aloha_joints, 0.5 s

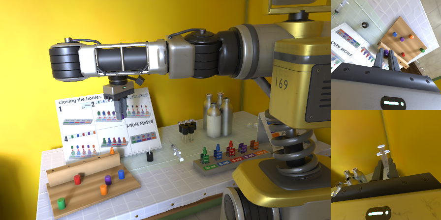R joints 10 55 -30 117 -35 -40 86, 539 -291 1045, 100 0 -2, 0 -100 0, 15. L joints 103 90 -108 110 -92 85 71, 349 443 992, 1 1 -100, -78 62 0, 15. Torso joints 474. Base. Camera -532 367 1293, 94 -9 -31, -11 -99 -4
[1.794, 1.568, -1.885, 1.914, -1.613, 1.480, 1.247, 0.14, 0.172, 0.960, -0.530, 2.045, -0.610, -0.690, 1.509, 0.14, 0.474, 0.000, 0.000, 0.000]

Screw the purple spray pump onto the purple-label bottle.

[1.875, 1.349, -1.843, 2.105, -1.502, 1.555, 1.760, 0.07, 0.170, 0.959, -0.529, 2.044, -0.613, -0.688, 1.511, 0.00, 0.474, 0.000, 0.000, 0.000]
